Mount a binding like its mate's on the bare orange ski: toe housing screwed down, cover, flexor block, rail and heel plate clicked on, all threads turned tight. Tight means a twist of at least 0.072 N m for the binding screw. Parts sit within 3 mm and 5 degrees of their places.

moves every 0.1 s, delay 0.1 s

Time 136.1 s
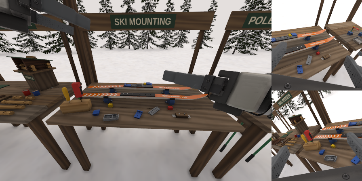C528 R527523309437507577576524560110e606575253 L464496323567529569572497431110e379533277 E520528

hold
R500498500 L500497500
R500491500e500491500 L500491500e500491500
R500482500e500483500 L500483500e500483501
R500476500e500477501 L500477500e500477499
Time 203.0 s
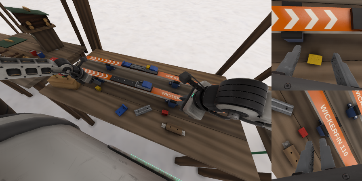C551 R548589302497587550558461572013e614557246 L434616359528587541583500444059e381534285 E523552

L500505498500499500500
L500511496
L500518495500498500500
L499522495
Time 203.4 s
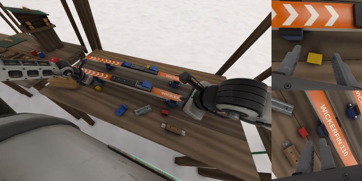C551 R548589302497587550558461572013e614557246 L434621358527587542584500446059e382535286 E523552

L500521497500499500500
L500517499
L500511500
L500506500
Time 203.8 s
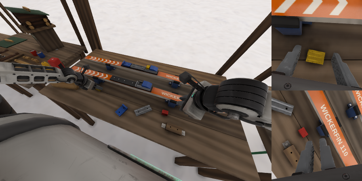C551 R548589302497587550558461572013e614557246 L434629357527587542584500446059e383537289 E523552

hold
hold
L500500500500500500460
hold
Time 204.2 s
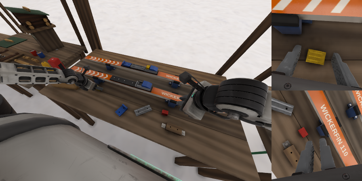C551 R548589302497587550558461572013e614557246 L434629357527587542584500446059e383537290 E523552

hold
hold
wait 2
L500494500
L501488499500501500500
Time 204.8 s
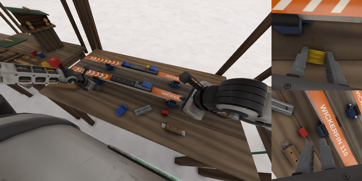C551 R548589302497587550558461572013e614557246 L434629357527587542584500446032e383536289 E523552

L509484497499505502500
L520483494498511503500
L533482491497518504500
L543482488497523505500
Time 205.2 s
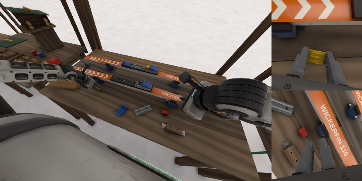C551 R548589302497587550558461572013e614557246 L439622355529588537578501437032e383536289 E523552

L548483487497526504500
L549483486496527503500
L549484486497528502500
L549485486498528500500
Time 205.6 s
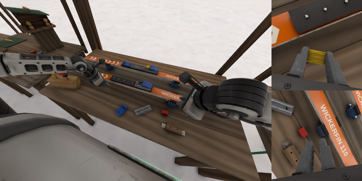C551 R548589302497587550558461572013e614557246 L460614349535592520547501412032e389538299 E523552

L548485486498527499500e522500528
L548485486498527498500e525501528
L548485487499528497500e527503527
L548486486499527495500e529502526
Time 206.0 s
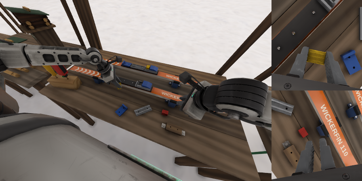C551 R548589302497587550558461572013e614557246 L481608343541591501507498400032e399539311 E523552

L546486487500525494500
L542487488500523494500
L531491491500518495500
L520494495500511496500
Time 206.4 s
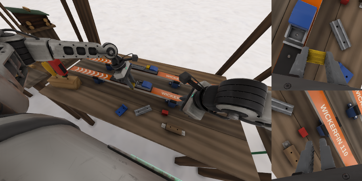C551 R548589302497587550558461572013e614557246 L501602337545588485470499405032e411540319 E523552

L509497497500505498500
L503499499
hold
hold
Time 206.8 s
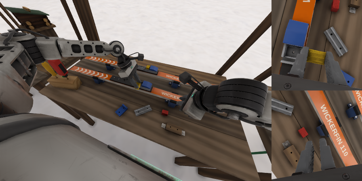C551 R548589302497587550558461572013e614557246 L504601336546587481463500407032e413540320 E523552

L502501508
L505502516
L509504523
L510507526
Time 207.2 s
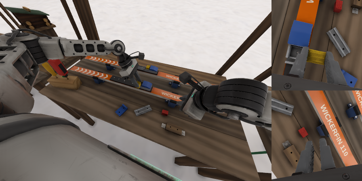C551 R548589302497587550558461572013e614557246 L506601341546587481463500407032e417541322 E523552

L507511520
L503513511
L501511504
L500509501
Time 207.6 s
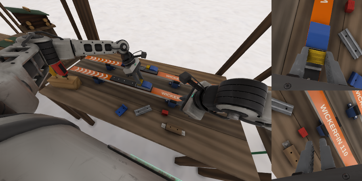C551 R548589302497587550558461572013e614557246 L509606348546587481463499407032e422544324 E523552

L500509500
L500510500
L499512500
L499517500
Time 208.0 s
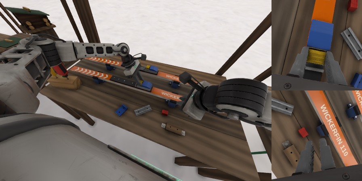C551 R548589303497587550558461571013e614557247 L509608349547586482463500407032e422545324 E523552

L499522500
L499526500
hold
hold
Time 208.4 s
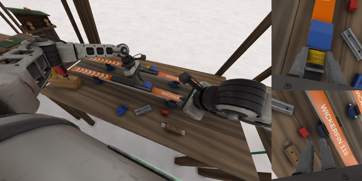C551 R548589303498587550558460571013e614557248 L509609349548585481463501407032e422546325 E523551

L499518501
L499511501
L499504501
L499499501
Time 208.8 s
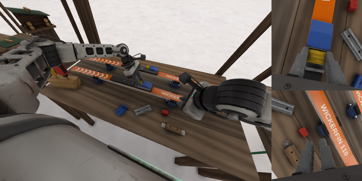C551 R548589303498587550558461571013e614557247 L509608348548586481463500407032e421546324 E523552

L499498501
hold
hold
hold
L500500500500500500500
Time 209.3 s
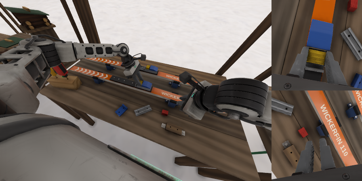C551 R548589303497587550558461572013e614557246 L509609348548586481463500407032e421545324 E523552

hold
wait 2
L500500500500500500519
hold
hold
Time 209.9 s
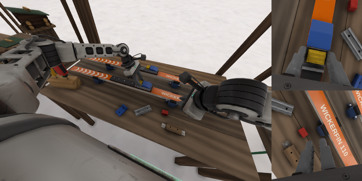C551 R548589302497587550558461572013e614557246 L509608348547586481463500407051e421545324 E523552

hold
hold
L499494500500500501500
L499486500
L500480497500497501500
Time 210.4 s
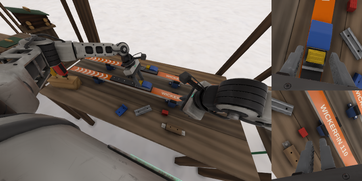C551 R548589302497587550558461572013e614557246 L509605348547586481463500407051e421544324 E523552

L501478491500494501515
L502484481501488502500
L503494472501481503500
L504505465500477503500
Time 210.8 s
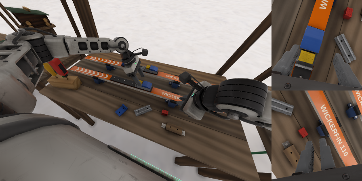C551 R548589302497587550558461572013e614557246 L509599340546588491481500402066e416540322 E523552

L504512462500475502500
L504518460500473500500
L504523461500473499500
L505529466500477498500
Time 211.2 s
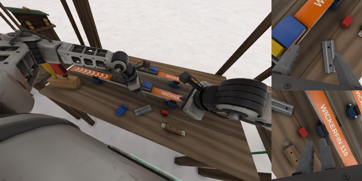C551 R548589302497587550558461572013e614557246 L511607323545589509519501402066e416543321 E523552

L504534474500482498500
L502530485500489498500
L501523494500495499500
L500513499e503505500
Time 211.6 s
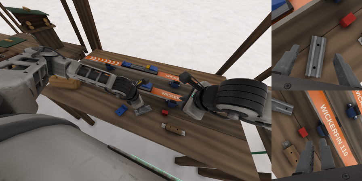C551 R548589302497587550558461572013e614557246 L512619316545588517536500407066e419554321 E523552

hold
hold
hold
L500506499500499500500
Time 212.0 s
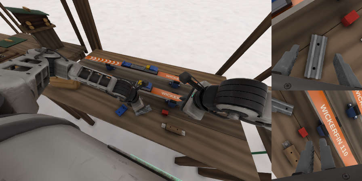C551 R548589302497587550558461572013e614557246 L512620315545588518536500407066e419553321 E523552

L501512498
L501518497500499500500
L501521497500499500500
L501521498
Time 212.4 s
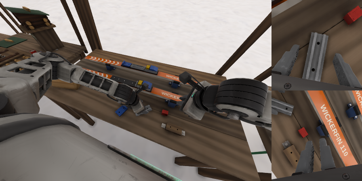C551 R548589302497587550558461572013e614557246 L513627314545588518538500408066e421558320 E523552

L500517499
L500511500
L500505500
L500502500
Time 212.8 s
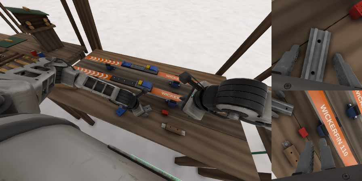C551 R548589302497587550558461572013e614557246 L513632314545588518538500408066e421561319 E523552

hold
hold
L500500500500500500460
hold
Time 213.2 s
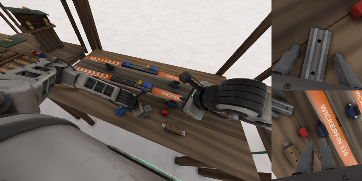C551 R548589302497587550558461572013e614557246 L513633314545588518538500408048e422561319 E523552

hold
hold
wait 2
L500494500
L499488501e498491503
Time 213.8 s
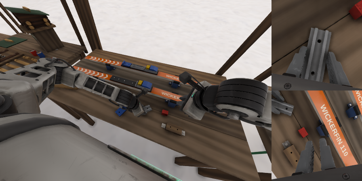C551 R548589302497587550558461572013e614557246 L513632314545588518538500408038e421561319 E523552

L495483506500503501500e494483504
L490481511500508502500e488477503
L482479519500514502500e479468500
L476478525499519502500
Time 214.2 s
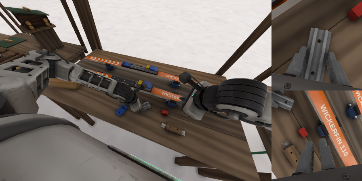C551 R548589302497587550558461572013e614557246 L508624319545589513527501404038e416551320 E523552

L473477529499521502500
L472478530499522501500
L472479530499523500500
L472479530499524499500
